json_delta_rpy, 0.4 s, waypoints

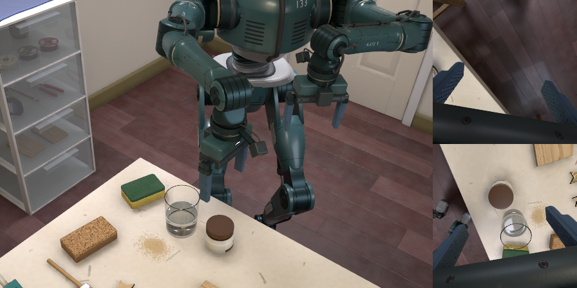R 637 -239 205, 1 0 -100, 70 -72 1, 110. L 481 0 221, 0 0 -100, 0 100 0, 110. Camera 1390 -421 893, -77 17 -61, 17 98 6

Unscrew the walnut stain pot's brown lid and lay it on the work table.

{"right": {"position": {"x": -0.2, "y": -0.6, "z": -64.3}}, "left": {"position": {"x": 0.2, "y": 0.1, "z": -64.3}}}
